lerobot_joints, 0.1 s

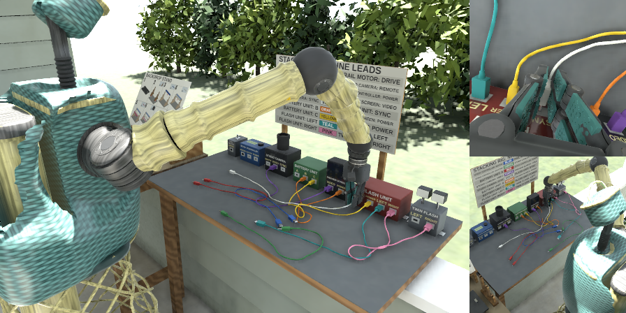R joints 123 36 16 83 -46 -49 13, 824 -473 48, 0 0 -100, 3 100 0, 12. Torso joints 656. Base. Camera -338 -1051 739, 64 67 -38, 71 -70 -2
{"j1.pos": 122.8, "j2.pos": 35.9, "j3.pos": 16.0, "j4.pos": 82.5, "j5.pos": -45.6, "j6.pos": -49.1, "j7.pos": 12.8, "grip.pos": 11, "t1.pos": 656.5, "forward.pos": 0.0, "left.pos": 0.0, "turn_left.pos": 0.0}

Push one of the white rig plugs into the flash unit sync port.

{"j1.pos": 122.1, "j2.pos": 35.6, "j3.pos": 16.4, "j4.pos": 81.4, "j5.pos": -45.2, "j6.pos": -49.5, "j7.pos": 12.3, "grip.pos": 0, "t1.pos": 656.5, "forward.pos": 0.1, "left.pos": 0.0, "turn_left.pos": 0.0}
